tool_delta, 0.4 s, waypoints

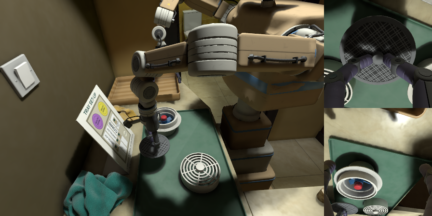R -22 442 796, 6 96 -26, 97 0 22, 124, tips 0 -71 146, 0 70 147. L -79 496 451, 0 100 0, -39 0 92, 13, tips 0 15 146, 0 -15 146. Base. Camera 597, -6 60 80, 100 10 0

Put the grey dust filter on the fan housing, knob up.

R500500500t500499501i500500500 L460558467500500500488t500492497i500513495 B500500500
